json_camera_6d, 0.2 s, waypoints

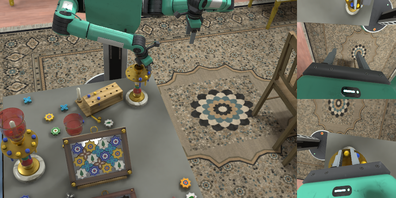R -4 -170 1836, 23 49 84, 56 64 -52, 26. L 207 -311 1676, -7 66 74, -15 -74 65, 65. Base. Camera 2298, 7 -66 -75
{"right": {"position": [-0.004, -0.170, 1.836], "rotation": [0.797, -0.591, 0.125, 0.560, 0.644, -0.522], "gripper": 0.026}, "left": {"position": [0.207, -0.311, 1.676], "rotation": [-0.986, 0.067, -0.154, -0.152, -0.745, 0.650], "gripper": 0.065}, "base": [0.000, 0.000, 0.000]}

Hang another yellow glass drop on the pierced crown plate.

{"right": {"position": [-0.012, -0.198, 1.820], "rotation": [0.796, -0.590, 0.134, 0.565, 0.646, -0.514], "gripper": 0.026}, "left": {"position": [0.206, -0.310, 1.676], "rotation": [-0.986, 0.067, -0.150, -0.150, -0.743, 0.652], "gripper": 0.065}, "base": [0.000, 0.000, -0.001]}
